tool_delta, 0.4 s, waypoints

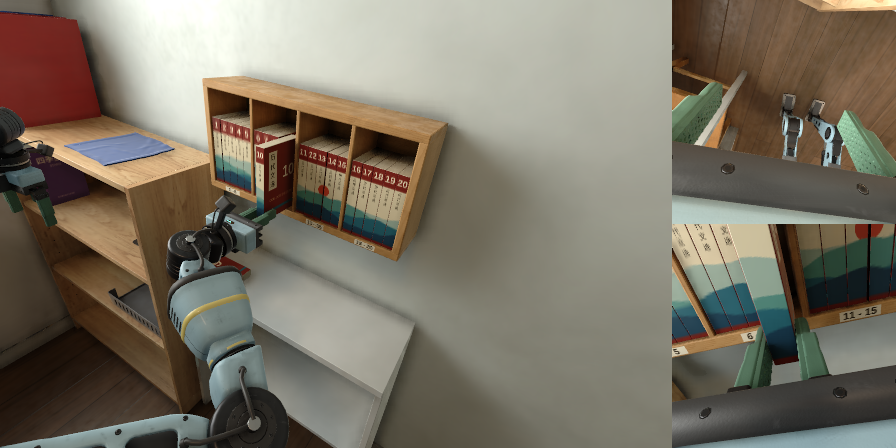R -118 376 639, 50 0 87, 87 0 -50, 22. L -679 463 670, 0 100 0, 93 0 -36, 110. Base. Camera 685, 6 52 85, 99 -12 0

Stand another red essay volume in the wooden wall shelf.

R499508551500501500478 L500500500 B500500500
